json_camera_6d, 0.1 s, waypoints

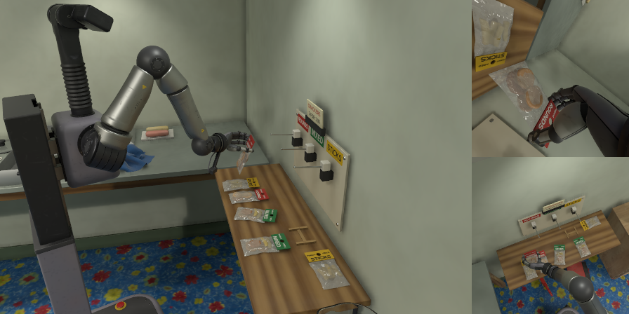R 44 -39 1320, 96 16 24, -16 -41 90, 64, tips 13 1 105, 18 78 106, 4 79 105, -10 78 102. Base. Camera 688, -2 -91 -41
{"arm": {"position": [0.044, -0.039, 1.320], "rotation": [-0.239, 0.901, 0.363, -0.162, -0.405, 0.900], "gripper": 0.064, "thumb": [0.013, 0.001, 0.105], "index": [0.018, 0.078, 0.106], "middle": [0.004, 0.079, 0.105], "ring": [-0.010, 0.078, 0.102]}, "base": [0.000, 0.000, 0.000]}

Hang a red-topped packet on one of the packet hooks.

{"arm": {"position": [0.069, -0.050, 1.264], "rotation": [0.052, 0.908, 0.417, -0.177, -0.402, 0.898], "gripper": 0.050, "thumb": [0.013, 0.012, 0.105], "index": [0.017, 0.072, 0.106], "middle": [0.004, 0.077, 0.105], "ring": [-0.010, 0.077, 0.102]}, "base": [0.000, 0.000, 0.000]}
